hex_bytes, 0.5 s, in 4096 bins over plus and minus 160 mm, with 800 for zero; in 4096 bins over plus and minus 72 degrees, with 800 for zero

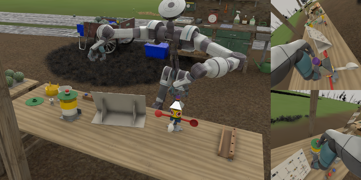R -286 632 1753, 12 93 -35, -95 0 -32, 20, tips 24 30 133, 25 87 135, 8 54 93. L 319 808 1504, 0 100 0, 99 0 -14, 25, tips 24 -27 133, 25 -89 135, 9 -55 92. Base. Camera 1085, 1 45 89, 100 -1 0

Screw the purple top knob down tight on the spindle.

800800800800800800D3D80080080080080080080080080086E57E5E781788F624C99800800800800800800800800800800800800
